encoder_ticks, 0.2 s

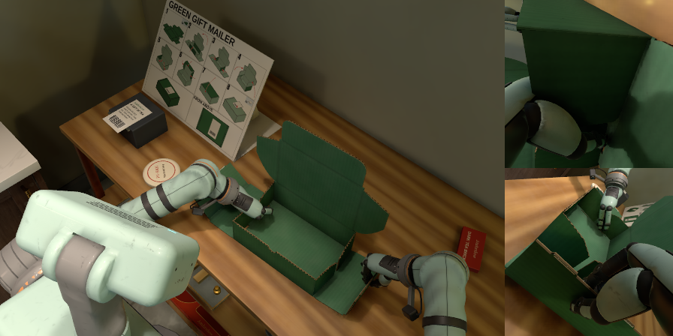R joints 52 44 -29 83 121 -92 -28, 534 -151 890, 1 13 -99, 5 99 13, 0, tips 13 32 104, 18 43 105, 3 44 105. L joints 29 32 -14 102 76 -73 -50, 550 163 836, 59 0 -81, -7 100 -5, 0, tips 10 -30 104, 17 -39 105, 2 -40 103. Torso joints 223. Base. Camera -9 -312 1865, 48 44 -76, 66 -75 -1
2643,2544,1715,2997,3423,1001,1732,0,13,32,104,18,43,105,3,44,105,2378,2407,1884,3208,2918,1219,1475,0,10,-30,104,17,-39,105,2,-40,103,223,0,0,2048

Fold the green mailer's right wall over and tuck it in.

2655,2545,1705,3000,3419,996,1747,0,17,62,89,16,27,96,4,32,99,2376,2402,1881,3196,2916,1226,1461,0,17,-60,90,16,-22,95,4,-33,100,223,0,0,2048
